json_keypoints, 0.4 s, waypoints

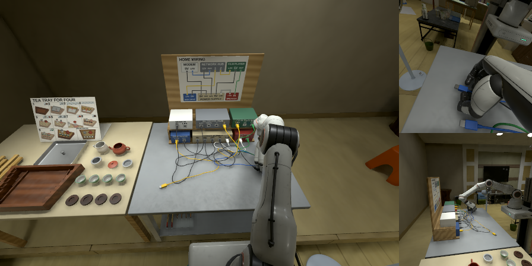R 558 -286 -1, -9 -29 -95, -96 29 0, 11, tips 24 44 155, 25 90 157, 9 62 105, -14 57 94, -31 55 84. Base. Head -2 42. Camera 26 152 794, 74 -3 -67, -3 -100 0
{"arm": {"points": [568.5, -251.0, 112.7, 572.4, -290.7, -1.5, 543.2, -281.9, -1.5], "thumb": [24.0, 44.0, 154.8], "index": [25.1, 89.6, 156.8], "middle": [9.3, 62.1, 104.9], "ring": [-14.2, 57.5, 94.0], "little": [-30.6, 55.4, 84.2]}, "base": [0.0, 0.0, 0.000], "head": [-0.034, 0.732]}

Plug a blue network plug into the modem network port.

{"arm": {"points": [568.4, -250.5, 111.5, 569.3, -289.3, -2.7, 546.1, -282.3, -2.7], "thumb": [24.2, 49.1, 154.6], "index": [25.1, 84.5, 156.7], "middle": [9.2, 62.2, 105.1], "ring": [-14.2, 57.5, 94.2], "little": [-30.3, 55.5, 84.2]}, "base": [0.0, -0.3, 0.000]}
